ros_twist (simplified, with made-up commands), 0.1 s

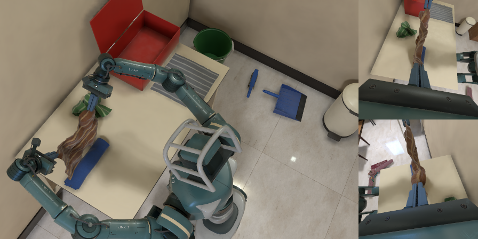R 568 -24 295, -1 66 -75, 100 2 1, 2. L 562 225 299, 1 -67 -75, -100 0 -1, 2. Base. Camera -71 557 1758, 18 -44 -88, -87 -50 7

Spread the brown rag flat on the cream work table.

right_twist: {linear: {x: 0.000, y: 0.000, z: 0.000}, angular: {x: 0.00, y: 0.00, z: 0.00}}
right_gripper: {position: 0.004}
left_twist: {linear: {x: 0.000, y: 0.000, z: 0.000}, angular: {x: 0.00, y: 0.00, z: 0.00}}
left_gripper: {position: 0.000}
cmd_vel: {linear: {x: 0.000, y: 0.000}, angular: {z: 0.00}}
